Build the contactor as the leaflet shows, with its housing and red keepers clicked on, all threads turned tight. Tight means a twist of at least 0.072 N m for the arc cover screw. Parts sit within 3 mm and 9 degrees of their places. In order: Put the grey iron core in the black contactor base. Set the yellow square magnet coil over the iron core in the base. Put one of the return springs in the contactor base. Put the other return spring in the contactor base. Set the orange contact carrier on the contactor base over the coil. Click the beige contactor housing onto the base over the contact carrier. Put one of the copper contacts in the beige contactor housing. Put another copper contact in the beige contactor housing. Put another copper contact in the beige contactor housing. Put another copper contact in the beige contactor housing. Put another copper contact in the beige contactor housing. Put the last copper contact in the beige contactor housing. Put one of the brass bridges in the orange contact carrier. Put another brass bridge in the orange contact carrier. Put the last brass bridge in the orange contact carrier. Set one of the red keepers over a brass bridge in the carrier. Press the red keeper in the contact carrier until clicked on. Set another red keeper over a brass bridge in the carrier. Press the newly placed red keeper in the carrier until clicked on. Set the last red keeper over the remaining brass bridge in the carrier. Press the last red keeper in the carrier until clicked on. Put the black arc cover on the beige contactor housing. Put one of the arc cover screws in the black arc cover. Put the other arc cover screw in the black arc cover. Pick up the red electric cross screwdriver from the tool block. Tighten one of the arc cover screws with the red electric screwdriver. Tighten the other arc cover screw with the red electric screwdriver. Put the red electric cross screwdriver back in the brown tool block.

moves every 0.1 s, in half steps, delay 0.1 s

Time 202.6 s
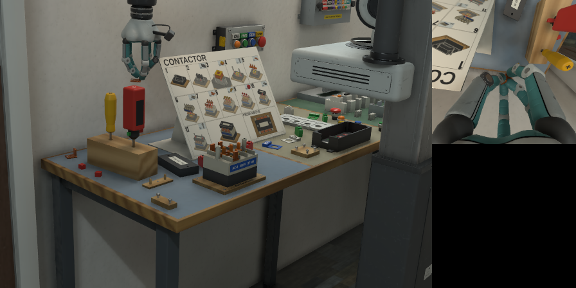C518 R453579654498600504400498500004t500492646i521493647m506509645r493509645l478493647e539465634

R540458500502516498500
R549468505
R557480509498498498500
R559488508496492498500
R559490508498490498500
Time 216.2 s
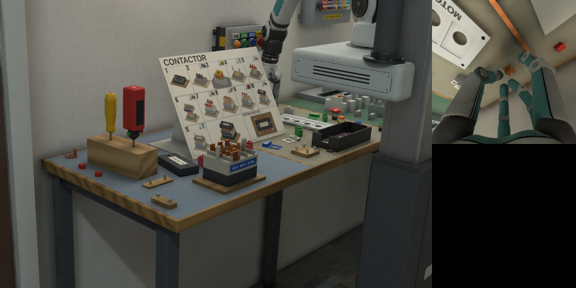C518 R549624765492599511434486574016t500484646i547484653m509513646r491513646l450484658e577485695

Ri482506495
Rl495499500
Rl499500500
Rl502500500
Rl502501500
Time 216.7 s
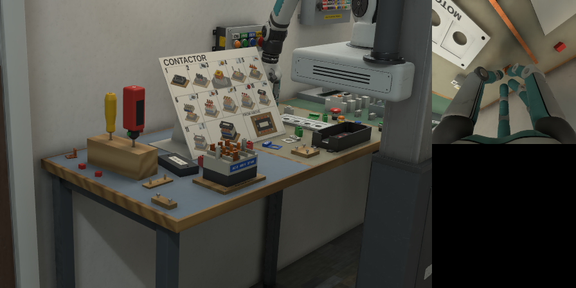C518 R549624765492599511434486574016t500484646i521493647m509513646r491513646l450484658e577485695

Ri500500499l502501500
Rl503501499
Rl504501499
Rl505501499
Rl508503498
Rl509503498
Rl509503498
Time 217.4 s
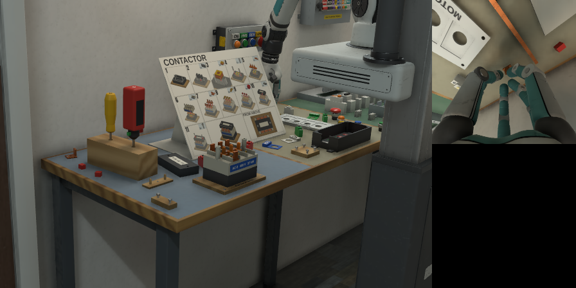C518 R549624765492599511434486574016t500484646i521493646m509513646r491513646l458486656e577485695

Rl509503497
Rl508502497
Rl507502497
Rl506502496
Rl506502496
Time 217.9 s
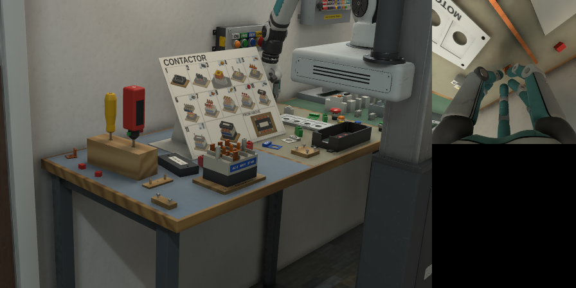C518 R549624765492599511434486574016t500484646i521493646m509513646r491513646l471490652e577485695

Rl506502496
R498500498l502501498
R492514499500496500500l502501498
R486530497500494500500l501500499
R488534497500494500500
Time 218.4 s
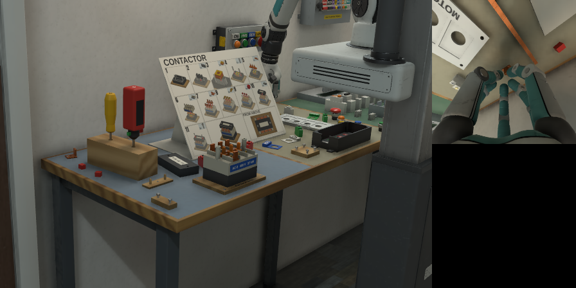C518 R548625765492599511433486573016t500484646i521493646m509513646r491513646l478493647e576486695

R492530501
R498516500
hold
hold
hold
